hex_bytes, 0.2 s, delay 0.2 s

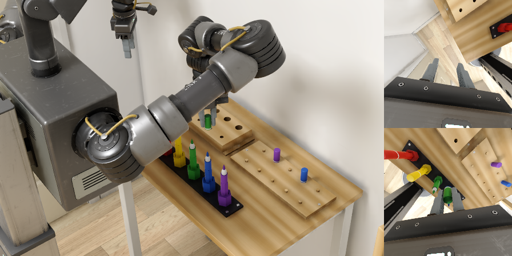R -8 1120 1388, 1 100 1, 99 -1 14, 19. L -248 1085 1720, 1 100 0, -11 0 -99, 45. Base. Camera 1316, -3 64 77, 100 5 0

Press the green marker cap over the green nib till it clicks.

7DF793854800800800EBD80080080080080080097C800800800
